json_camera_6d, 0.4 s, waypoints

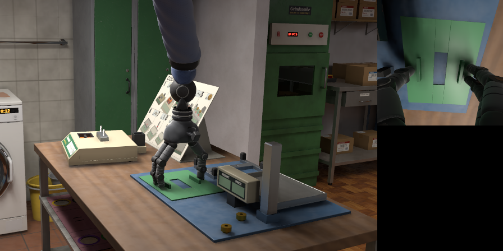R -25 154 1459, -3 98 21, -86 7 -50, 120, tips 0 -72 177, 15 71 178, -15 71 178. Base. Camera 493, 3 -98 -21
{"arm": {"position": [-0.025, 0.154, 1.459], "rotation": [0.501, 0.196, -0.843, -0.865, 0.074, -0.497], "gripper": 0.120, "thumb": [0.000, -0.072, 0.177], "index": [0.015, 0.071, 0.178], "middle": [-0.015, 0.071, 0.178]}, "base": [0.000, 0.000, 0.000]}

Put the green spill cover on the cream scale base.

{"arm": {"position": [-0.025, 0.155, 1.460], "rotation": [0.501, 0.197, -0.843, -0.865, 0.075, -0.497], "gripper": 0.111, "thumb": [0.000, -0.068, 0.177], "index": [0.015, 0.066, 0.178], "middle": [-0.015, 0.065, 0.178]}, "base": [0.000, 0.000, 0.000]}
